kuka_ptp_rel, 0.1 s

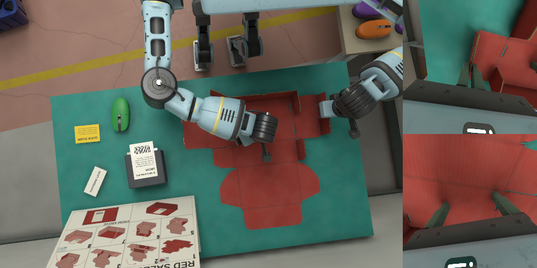R joints 132 12 -97 80 -83 85 -133, 560 -16 815, 1 0 -100, 36 -93 0, 99. L joints 138 46 -95 103 -81 92 -124, 523 228 869, 1 1 -100, -3 -100 -1, 7. Torso joints 272. Base. Camera 603 -208 1869, -6 2 -100, 13 99 1

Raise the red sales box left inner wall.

R: GRIP(100.0)
L: PTP_REL {A1 -0.01, A2 0.07, A3 0.00, A4 0.14, A5 -0.12, A6 -0.10, A7 0.08}
L: GRIP(0.0)
